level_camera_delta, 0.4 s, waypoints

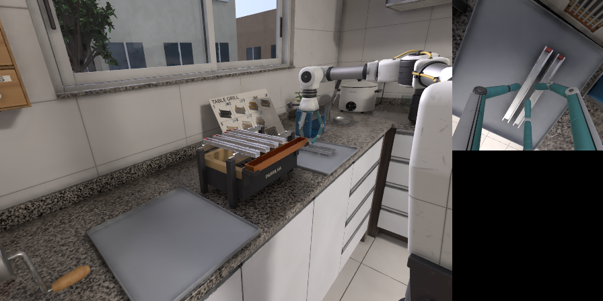R 354 371 1041, 0 100 0, 71 0 70, 36, tips 0 -24 199, 21 13 199, -21 13 200. Base. Camera 421, -2 35 94, 100 7 0

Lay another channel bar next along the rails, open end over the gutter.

R497523498500500500499t500501500i499499500m501499500 B500500500
